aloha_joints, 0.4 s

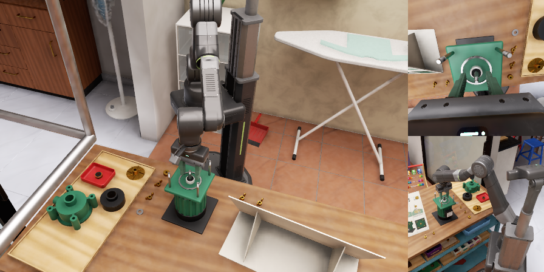R joints -71 42 71 0 66 27, 301 515 202, 0 0 -100, 70 -71 0, 42. Torso joints 483. Base. Camera 553 1203 1037, -29 -68 -67, -92 38 2
[-1.247, 0.735, 1.244, 0.000, 1.158, 0.469, 0.38, 0.483, 0.000, 0.000, 0.000]

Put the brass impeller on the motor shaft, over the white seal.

[-1.210, 0.645, 1.226, 0.000, 1.268, 0.431, 0.38, 0.483, 0.000, 0.000, 0.000]
